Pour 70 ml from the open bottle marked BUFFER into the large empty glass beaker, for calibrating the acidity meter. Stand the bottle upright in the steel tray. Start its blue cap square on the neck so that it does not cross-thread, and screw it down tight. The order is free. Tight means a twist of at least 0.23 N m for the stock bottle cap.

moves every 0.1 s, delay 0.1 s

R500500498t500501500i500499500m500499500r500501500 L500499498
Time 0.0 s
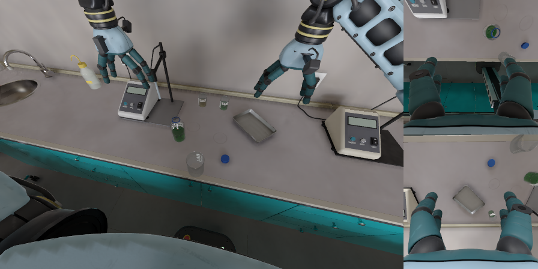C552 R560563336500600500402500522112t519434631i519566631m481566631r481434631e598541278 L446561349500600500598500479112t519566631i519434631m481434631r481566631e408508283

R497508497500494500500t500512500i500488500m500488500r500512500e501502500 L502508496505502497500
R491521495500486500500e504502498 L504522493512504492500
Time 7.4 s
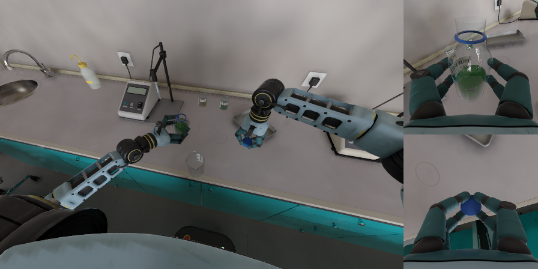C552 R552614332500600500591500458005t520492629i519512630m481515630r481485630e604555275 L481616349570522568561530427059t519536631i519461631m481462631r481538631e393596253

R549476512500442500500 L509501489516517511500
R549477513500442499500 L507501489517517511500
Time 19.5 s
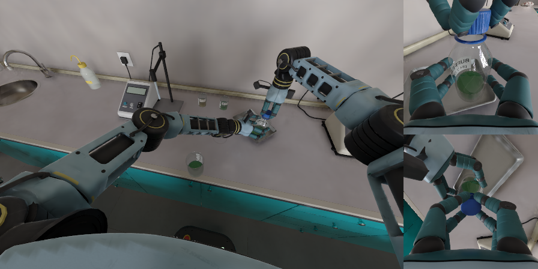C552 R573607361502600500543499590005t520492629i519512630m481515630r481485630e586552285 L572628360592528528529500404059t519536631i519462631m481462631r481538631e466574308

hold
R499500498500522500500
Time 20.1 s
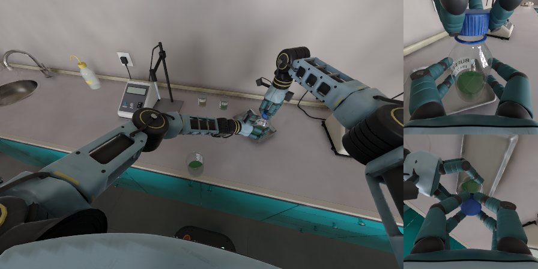C552 R573607361501600499583500555005t520492629i519512630m481515630r481485630e585552285 L572628360592528528529501404059t519536631i519462631m481462631r481538631e466574308

R499500498500575500500
R500500498500575500500
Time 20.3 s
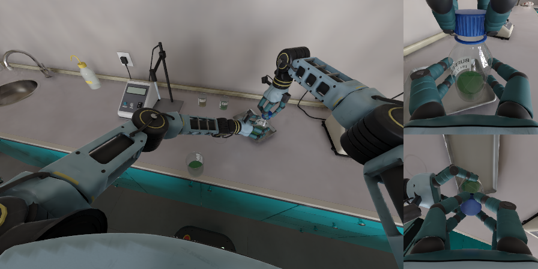C552 R573607361501600498598500518005t520492629i519512630m481515630r481485630e584552285 L572628360592527528529501404059t519536631i519462631m481462631r481538631e466574308

R499500498501575500500
R499500498501575500500
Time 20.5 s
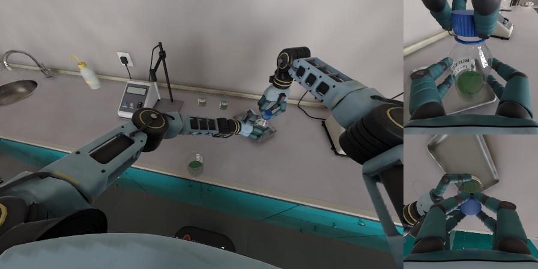C552 R573607361500600498598500478005t520492629i519512630m481515630r481485630e584552285 L572628360592527528529501404059t519536631i519462631m481462631r481538631e466574308

R499500498500576500500
R499500498500576500500
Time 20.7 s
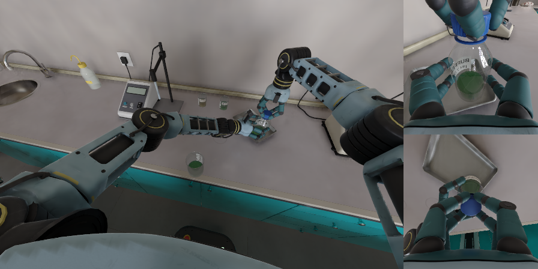C552 R573607361499600498581500442005t520492629i519512630m481515630r481485630e584552285 L572628360592527528529501404059t519536631i519462631m481462631r481538631e466574308

R499500498500576500500
R499500497500575500500
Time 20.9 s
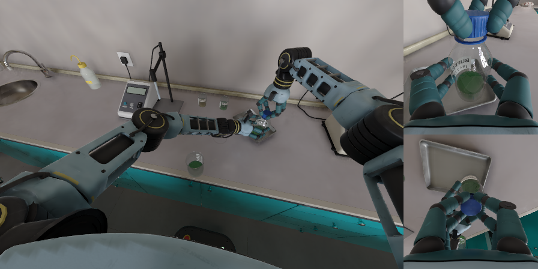C552 R573607361498600499551500414005t520492629i519512630m481515630r481485630e585552285 L572628360592527528529501404059t519536631i519462631m481462631r481538631e466574308

R499500497500575500500
R499501497500575500500
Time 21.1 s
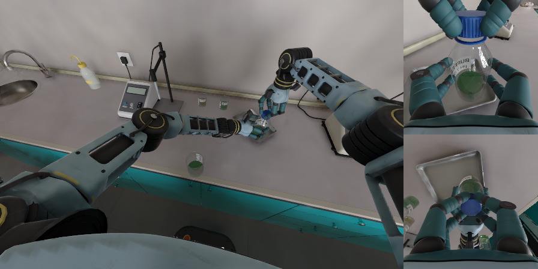C552 R573608361498600499524500403005t520492629i519512630m481515630r481485630e585552285 L572628360592527528529501404058t519536631i519462631m481462631r481538631e466574308

R499501498500575500500
R499501498500576500500
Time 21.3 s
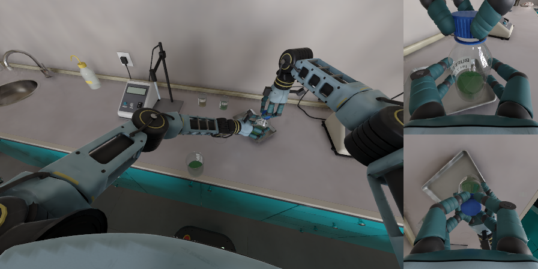C552 R573608361498600500474500403005t520492629i519512629m481515630r481485630e587552284 L572628360592527528529500404058t519536631i519462631m481462631r481538631e466574308

R499501498500576500500
R498500498500576500500
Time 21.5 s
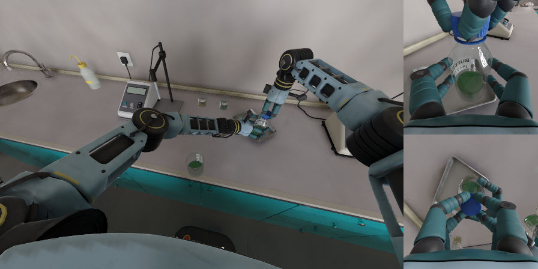C552 R573608361498600501438499422005t520492629i519512629m481515630r481485630e587552284 L572628360592527528529500404058t519536631i519461631m481462631r481538631e466574308

R498500498500575500500
R499501498500575500500
